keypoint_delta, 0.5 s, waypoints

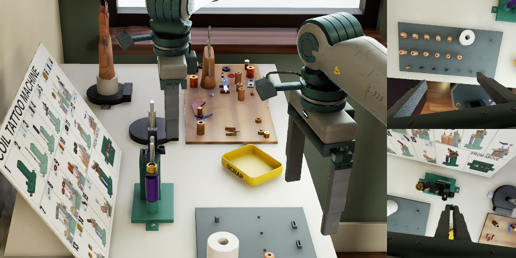R -33 629 1079, 1 100 1, -10 -1 100, 8. L 188 590 804, 0 100 0, -26 0 97, 128. Base. Camera 767, 1 50 86, 100 -1 0

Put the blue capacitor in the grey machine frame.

R489495475496500507500500490 L500500500500500499500501500 B500500500
